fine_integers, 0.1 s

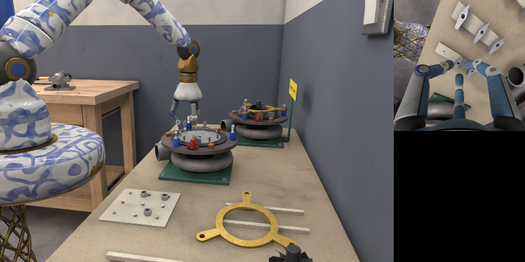R 374 385 47, -1 0 -100, 100 7 -1, 26, tips 0 -21 147, 18 10 147, -18 11 146. Base. Camera 580 -574 317, -17 94 -28, 98 18 1
37432,38518,4707,-21424,-22869,140,2590,0,-2124,14659,1807,1049,14654,-1785,1051,14627,0,0,0

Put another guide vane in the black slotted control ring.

37349,38485,4079,-21403,-22876,114,2603,0,-2189,14682,1799,1027,14606,-1771,1054,14632,9,-8,1
